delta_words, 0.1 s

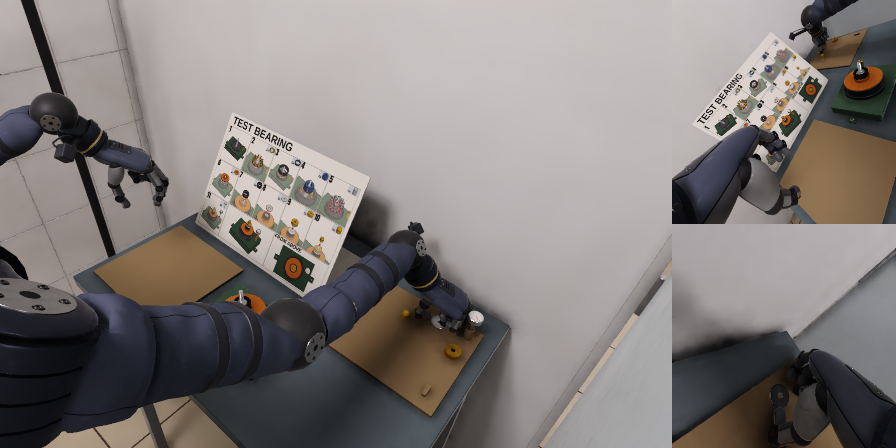R 267 727 612, 0 100 0, 98 0 -18, 26, tips 16 18 107, 16 74 108, 6 44 74, -10 40 65, -21 39 59. L -370 556 760, 0 100 0, -94 0 -34, 43, tips 15 -18 124, 24 -76 125, 7 -75 125, -10 -40 66, -21 -39 59. Base. Camera 1568, 4 62 79, 100 -6 0

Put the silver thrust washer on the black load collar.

R down 7 open 1t500500500i500502500m500500501r500500501l501500499 L close 1t500500500i500501500m500500500r500500499l500500500 B500500500
